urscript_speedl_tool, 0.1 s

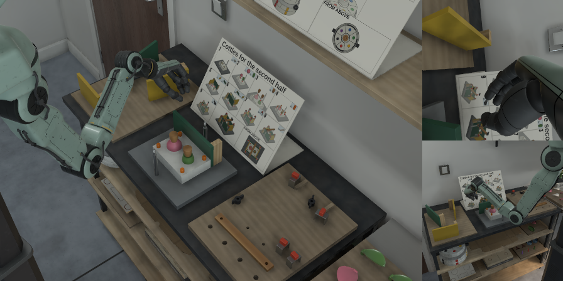R -105 1272 1426, 56 81 -20, 32 1 95, 24, tips 19 35 148, 30 78 150, 8 78 150, -13 48 80. Camera 1434, 0 73 69, 100 0 0

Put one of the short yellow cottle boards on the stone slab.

speedl(in_tool([0.061, 0.130, -0.048, -0.43, 0.01, -0.59]), a=5)
rq_move(203)
set_thumb([0.000, 0.000, 0.000])
set_index([0.000, 0.000, 0.000])
set_middle([0.000, 0.000, 0.000])
set_ring([0.000, 0.000, 0.000])
